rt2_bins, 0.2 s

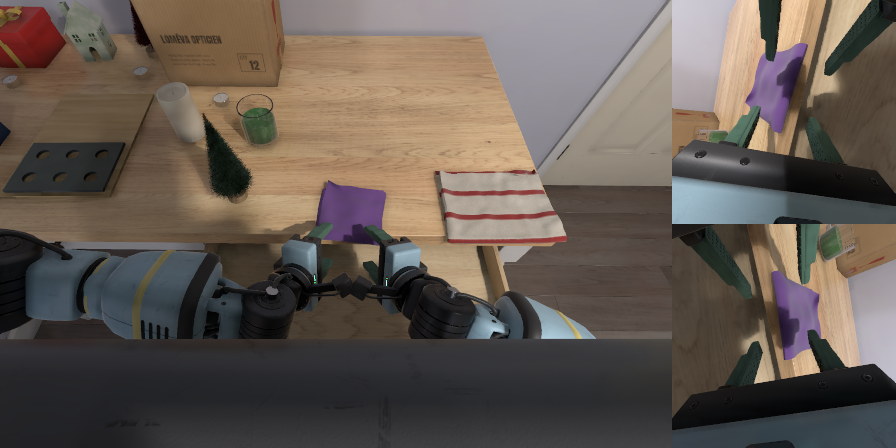R 445 -65 794, 77 34 -53, 57 0 82, 64. L 449 19 796, 78 -35 -52, -56 0 -83, 64. Base. Head 0 58. Camera 164 0 1335, 53 0 -85, 0 -100 0

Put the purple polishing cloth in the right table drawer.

0 138 128 122 128 124 128 106 138 128 122 128 123 128 106 128 128 128 128 128
